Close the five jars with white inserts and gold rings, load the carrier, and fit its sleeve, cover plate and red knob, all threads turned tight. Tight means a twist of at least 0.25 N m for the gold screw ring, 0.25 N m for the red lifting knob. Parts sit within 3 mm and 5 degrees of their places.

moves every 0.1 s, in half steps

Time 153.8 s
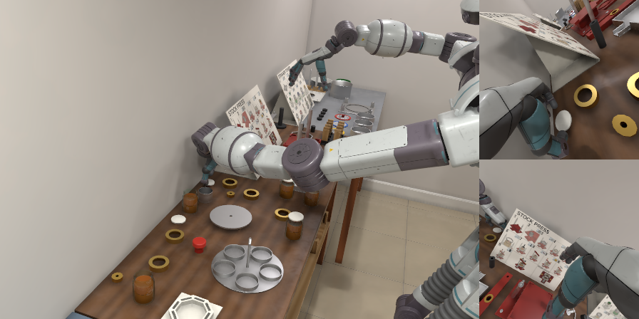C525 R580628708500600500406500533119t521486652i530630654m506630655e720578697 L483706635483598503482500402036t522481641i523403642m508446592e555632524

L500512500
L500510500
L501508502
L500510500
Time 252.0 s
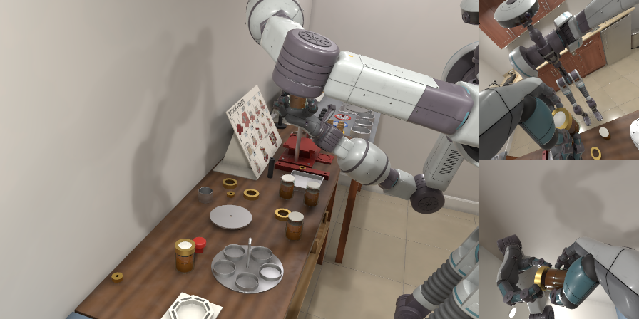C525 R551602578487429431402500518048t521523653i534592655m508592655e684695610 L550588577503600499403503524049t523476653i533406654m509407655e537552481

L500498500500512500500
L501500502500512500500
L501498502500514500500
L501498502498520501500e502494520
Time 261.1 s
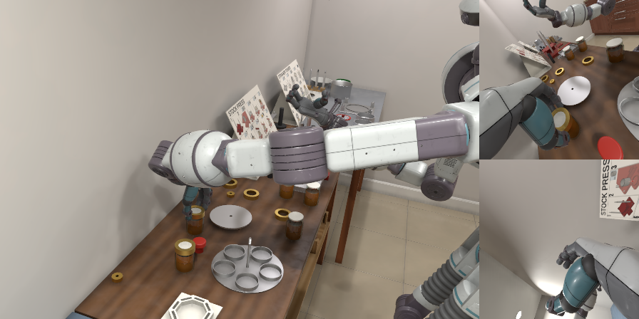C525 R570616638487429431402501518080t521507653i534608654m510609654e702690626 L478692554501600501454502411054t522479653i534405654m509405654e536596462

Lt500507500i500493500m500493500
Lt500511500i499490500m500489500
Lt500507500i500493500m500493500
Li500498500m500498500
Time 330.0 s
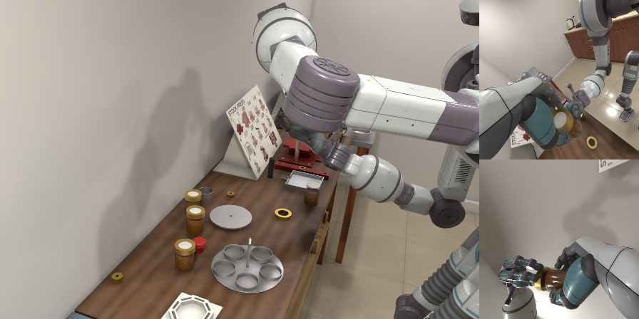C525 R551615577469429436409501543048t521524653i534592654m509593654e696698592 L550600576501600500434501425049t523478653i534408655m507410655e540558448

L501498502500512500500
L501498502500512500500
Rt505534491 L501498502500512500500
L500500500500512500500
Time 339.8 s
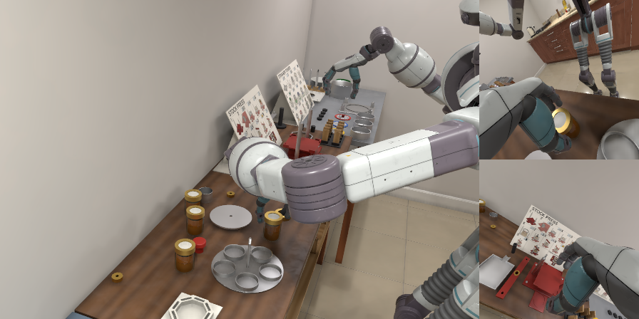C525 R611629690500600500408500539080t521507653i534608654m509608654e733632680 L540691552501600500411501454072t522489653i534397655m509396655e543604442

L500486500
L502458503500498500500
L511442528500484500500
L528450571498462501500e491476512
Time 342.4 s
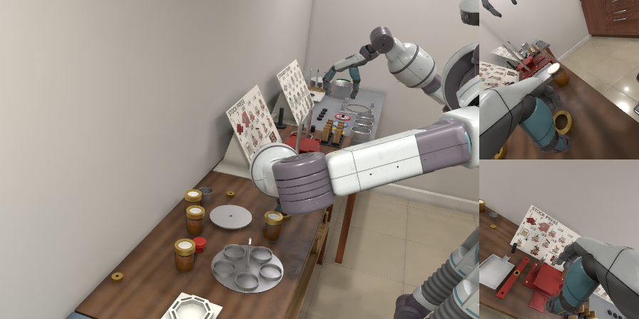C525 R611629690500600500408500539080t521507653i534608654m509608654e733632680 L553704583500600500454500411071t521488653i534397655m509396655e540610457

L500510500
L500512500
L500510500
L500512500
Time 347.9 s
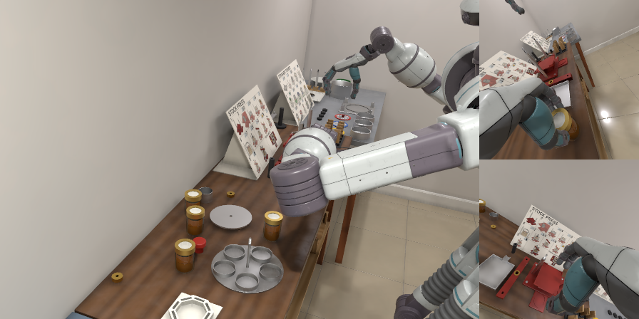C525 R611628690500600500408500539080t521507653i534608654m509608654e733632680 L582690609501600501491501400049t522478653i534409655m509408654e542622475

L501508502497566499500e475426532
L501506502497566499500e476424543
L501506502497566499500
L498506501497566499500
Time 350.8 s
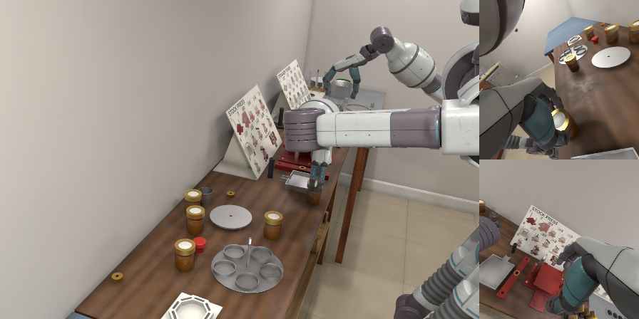C525 R611629690500600500408500539080t521507653i534608654m509608654e733632680 L582690609498600500513500599049t521478653i534409655m509408654e552611537

L499440498e489464497
L497406502500486500500e484436500
L494382506500466500500e481420499
L489380509499442498500e482434492
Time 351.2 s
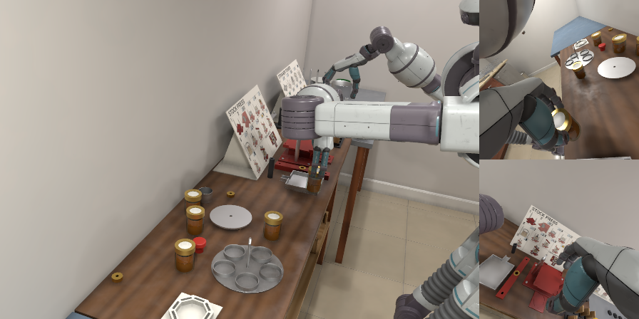C525 R611628690500600500408500539080t521507653i534608654m509608654e733632680 L581673610497600501502500600049t521478653i535409655m509408654e549600536

L483390511499424498500e483448482
L482410512499414498500e482458476
L479420512499412498500e480466468
L481430511501410497500e478480457
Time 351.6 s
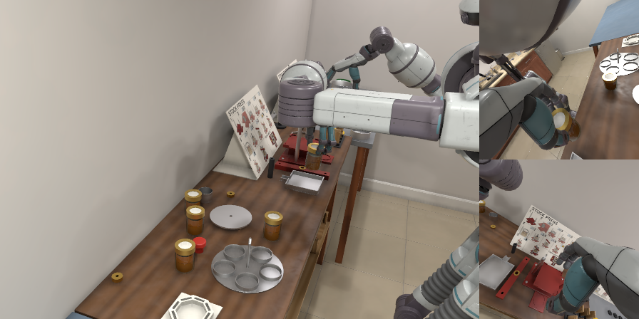C525 R610629690500600500408500539080t521507653i534608654m509608654e733632680 L577653612497600499448500585049t521478653i535409655m509408654e545590532

L481434511502410499500e476486449
L482436512502410499500e475486443
L481442511501410497500e474486437
L479442512501410497500t503473494i498513497e475482429
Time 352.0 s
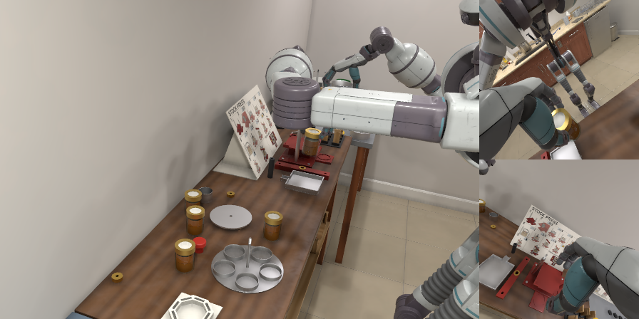C525 R611629690500600500408500539080t521507653i534608654m509608654e733632680 L574641614498600498407499537049t521478653i535409655m509407654e540587520

L479446512501412497500e476480424
R491498491489502504500 L481448511502412499500e477478421
R480492481473504513500 L481450511502410499500e480472418
R465488469453506522500 L481450511502410499500e483464416
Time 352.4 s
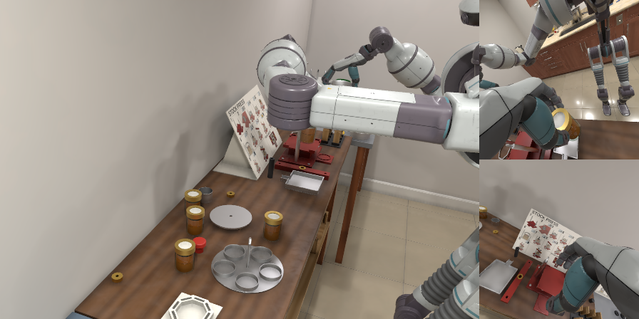C525 R609628689498600494408500540080t521507653i534608654m509608654e731634679 L570631616499600497402499482049t522478653i535409655m509408654e536581505

R455488461437508530500 L481450511503410498500e487456418
R449490453430510534500 L481452511503410498500e491444422
R446490452427510538500 L481454511502410499500e497432429
R447490449430510539500 L482452512503414501500e504418441
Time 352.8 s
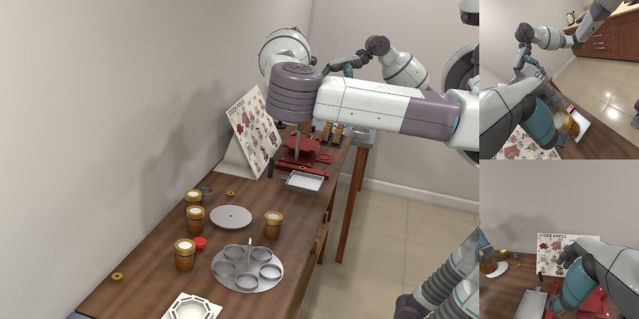C525 R599625678476585453411500546080t521507653i534608654m509608654e724650672 L566622619501600497432499427049t522478653i535409655m509408654e534569490

R450492450432510538500 L483454511503416501500e509408454
R451494452436510538500 L485456510503420501500e516400466
R451498452439508538500 L484458509503424501500e522398481
R451496449441508537500e450598386 L484456509503424501500e527396492
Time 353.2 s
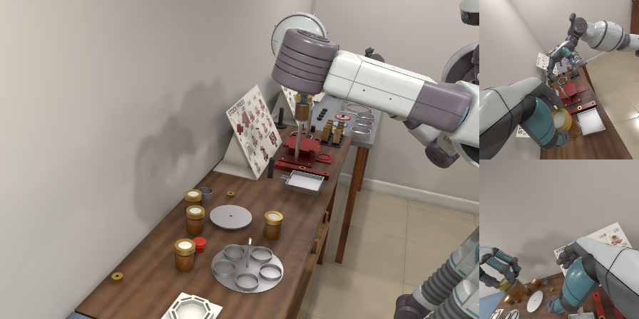C525 R587621667454545424414500551080t521507653i534608654m509608654e714672653 L563613621502600498484499401049t522478653i535409655m509408654e537549484

R450500447441508537500e483572400 L484460509503424501500e530404504
R449498446440510540500e514544419 L485458510503424501500e533408518
R447498442437510544500e524536423 L486456512501420502500e537412534
R444498440435510547500e504540416 L484454513501414502500e542414547
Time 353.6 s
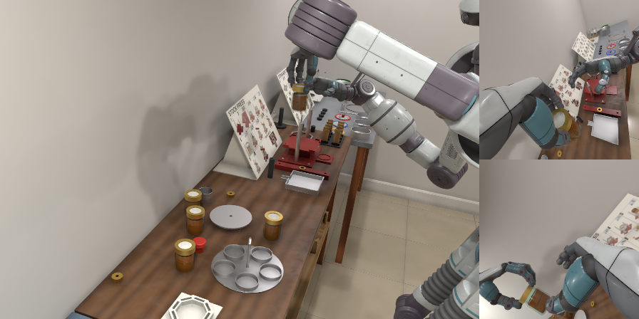C525 R575618653444489418418500557080t522507653i534608654m509608654e713684635 L559604623503600500544499410049t522478653i535409655m509408654e544531487

R440500437435510547500e474550400 L483452514501412502500e547418561
R440502437438510546500e443558376 L480454513499414503500e549426569
R447500445446510539500e422556360 L481456511499414503500e553432578
R457496455460508531500e415542364 L481452511499412503500e558438584
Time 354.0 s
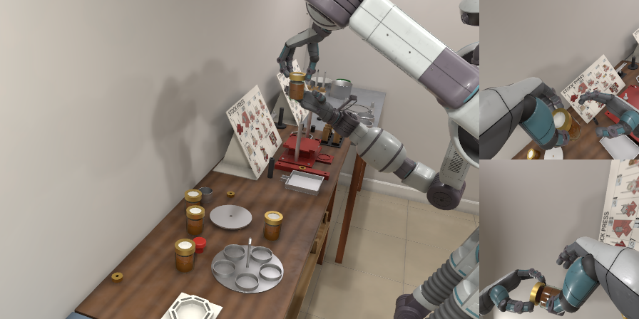C525 R563615642451440438422500562080t521507653i534608654m509608654e703694611 L556595625502600502588499452049t522478653i535409655m509408654e553516500

R468486463477506520500e437524411 L483452511499412503500e558448589
R474474469490502508500e465508474 L485456515498414501500e558460592
R475462471e483498519 L489472513498428501500e547476577
R475458471e486494537 L492488511497450502500e532488558
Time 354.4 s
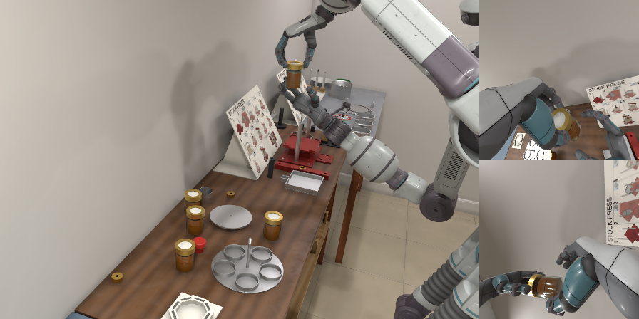C525 R557609635455429446423500564080t522507653i534608654m509608654e693697601 L552586628501600503600499509049t522478653i535409655m509408654e563508516

R475462471e489494538 L495500503497472502500
R478470473e492494534 L495502498
R487478480e494494526
R492486486e498496517
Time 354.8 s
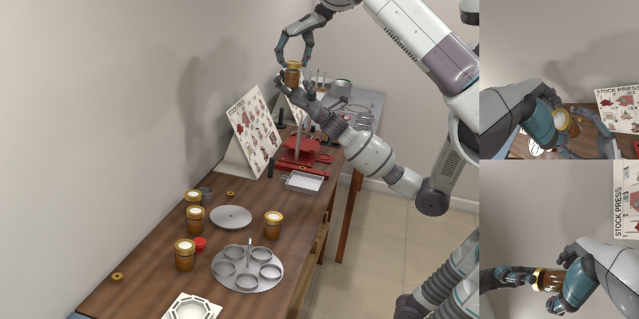C525 R553603630455429446423500564080t521507653i534608654m509608654e691696608 L551586628500600502598500521049t522478653i535409655m509408654e566507521

R497492495e500498512
R499496498e498498505
Re501500502
hold
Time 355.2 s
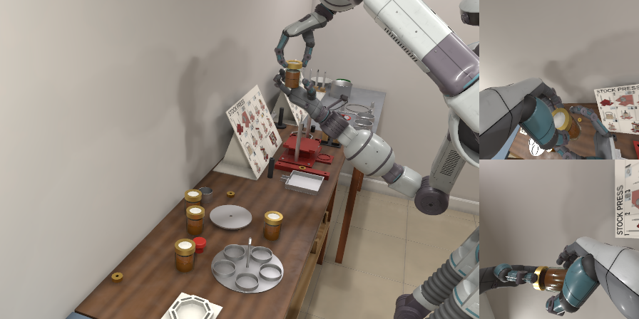C525 R552602629455429446423500564080t522507653i534608654m509608654e691696609 L551587628500600501598500521049t522478653i535409655m509408654e566508521

hold
hold
hold
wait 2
R501498502t500503500i500497500m500498500 Lt503469493i497515497m499514497
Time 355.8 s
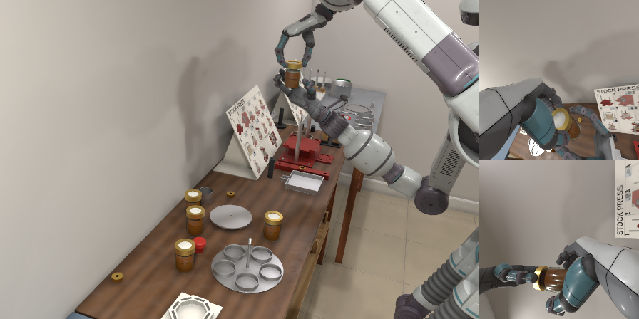C525 R552602629455429445423500564080t521507653i534608654m509608654e691696609 L551586628500600501598500521049t522478653i535409655m509408654e566508521

Rt500506500i500494500m500494500 Lt504465491i497517496m499516496
R504496503t500509500i500491500m500491500 Li497518496
R504496503t500511500i500489500m500489500
Rt500511500i500489500m500489500
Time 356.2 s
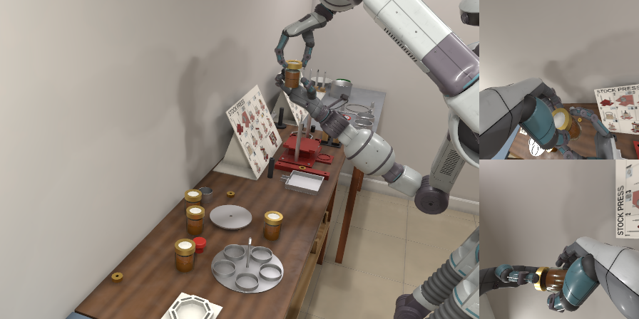C525 R553601630455429445423500564063t522516653i534599655m509599654e691696610 L551587628500600501598500521049t523478653i534409655m508408655e566508521

Rt500510500i500489500m500489500
Rt500509500i500495500m500495500 Lt502465491
Rt500503499i500498499m500498499 L500498500500504500500
Rt501517497i499492498m500493497 L500498500500528500500
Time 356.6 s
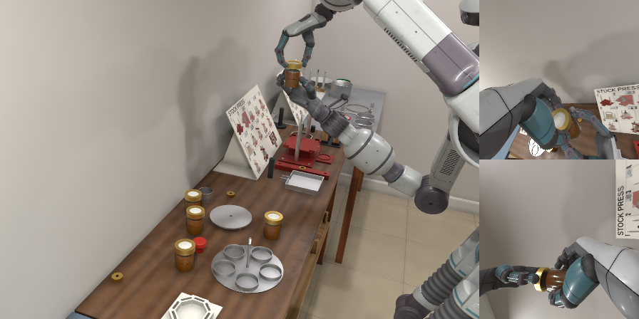C525 R553601630455429445423500564051t522521654i534593655m509593655e691695610 L551586628500600501598500520049t523478653i533409655m508408655e565508521

Rt502529493i498485497m499486495 L500500500502554499500
Rt503533492i498484497m499484495 L498500497502574499500e459516422
Rt503534491i498481496m499482495 L498498497502584499500
Rt503534491 L499496498503588501500e451538415
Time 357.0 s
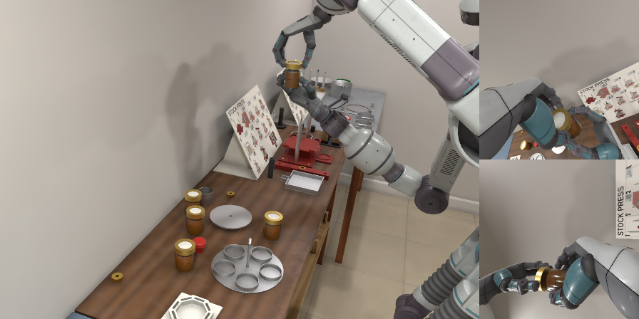C525 R553601630455429445423500564048t521523653i533592654m509592654e691695610 L551587628501600501596500473049t523478653i533409655m508408655e558511507

L500500500502588499500t501464491
L500498500502588499500e448562423
L498500501502588499500e453568435
L498498501502586499500
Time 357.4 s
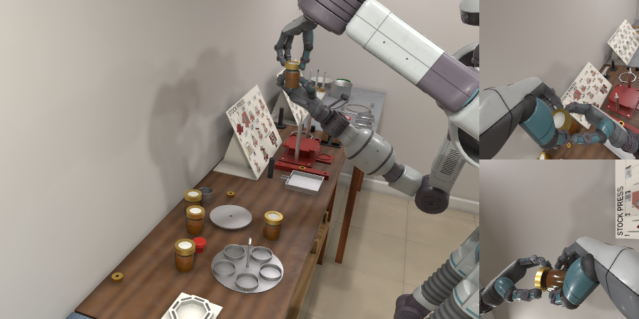C525 R553601630454429446423500564048t522523653i533591654m509591654e692695611 L552587628501600500562500422049t522478653i533409655m508408655e548523493

L498498501501582497500
L497500499501580497500e462586480
L498500501501580497500
L498498501501580497500t500465490
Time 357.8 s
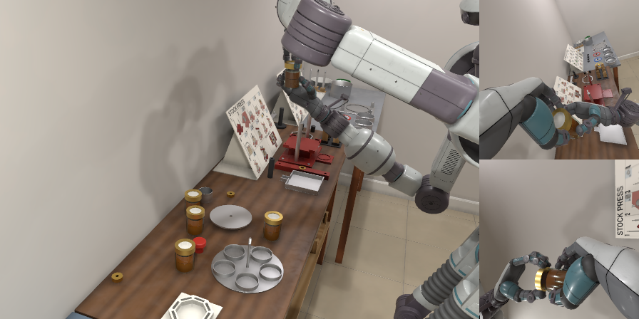C525 R553601630454429446423500564048t522523653i533591654m509591654e691695610 L552587628501600500517500401049t522478653i533409655m508408655e541539488

L498502501499582498500e477586533
L498500501499586498500
L500498500499588498500e493566566
L500500500499588498500
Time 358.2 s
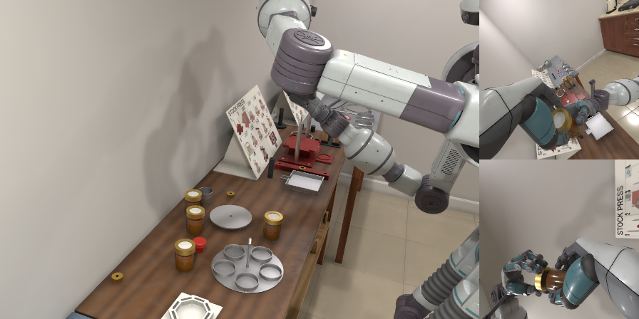C525 R553601630454429446423500564048t522523653i533591654m509592654e691695610 L552587628501600500452501412049t522477653i533408655m508408655e537556497

L501500502497588499500e510536593
L501498502496588500500
L501498502497588502500e528510604
L501498502498584501500
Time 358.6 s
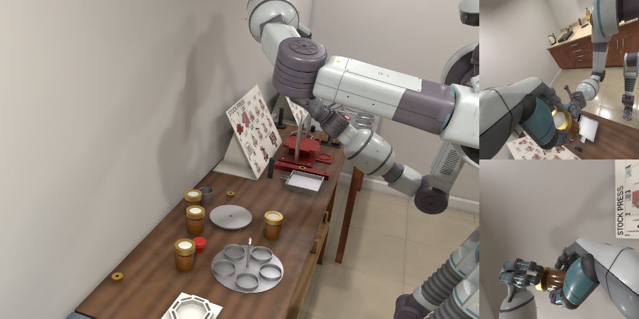C525 R552601630455429446423500564048t521523653i533591654m509592654e691696610 L552587628501600500413501450049t522477653i533408655m508408655e539563515

L501500502497578502500e536494590
L500502500497558502500
Lt499465491m501516496
L500496500497508502500
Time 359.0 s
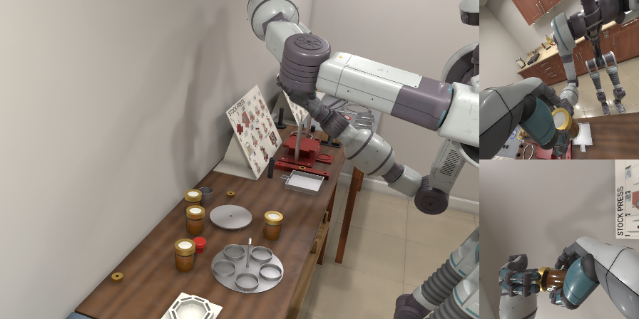C525 R553601630455429446423500564048t520523653i534591654m509592654e691696610 L552587628501600499400501495049t522477653i533408655m508408655e544563528

hold
hold
Rt502518497i499491499m500491498
Rt500499500i500499500m500499500 L501498502499498503500
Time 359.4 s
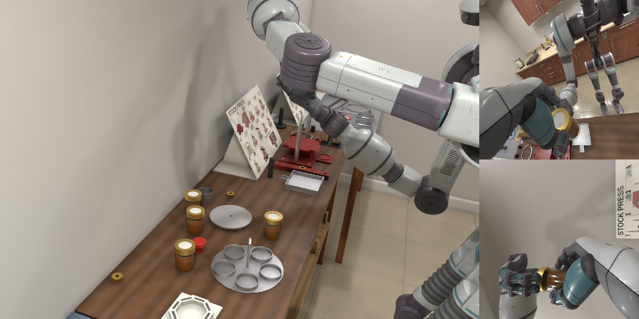C525 R553601630455429446423500564048t520523653i534591654m509592655e691696610 L552587628501600498400501496049t521477653i534409655m509408655e544563529

Ri500501500m500501500
L500498500501498502500
Rt500500499i500501500 L500500500500498500500
Rt500499500m500500499 L500500500500494500500
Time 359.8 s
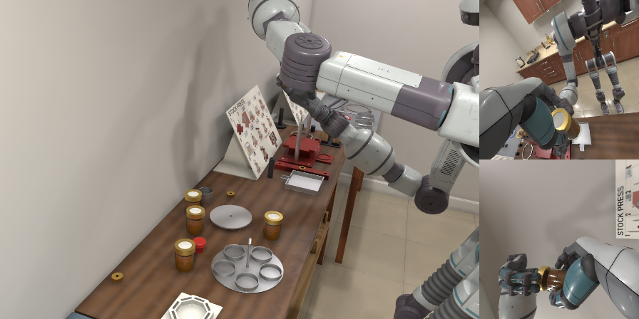C525 R553601630455429446423500564052t520521653i534594654m509595655e691695610 L552587628500600498400500494049t519477653i534409655m509407655e544563528

Rt500495500i500504500m500504499 L500498500500474500500
Rt501492500i500509500m500509499 L499498498500452500500e479496445
Rt501491500i500513500m500513500 L498498497500432500500
Rt501493500i500509500m500508500 L498496497502422499500t504465491m500518494e472490408
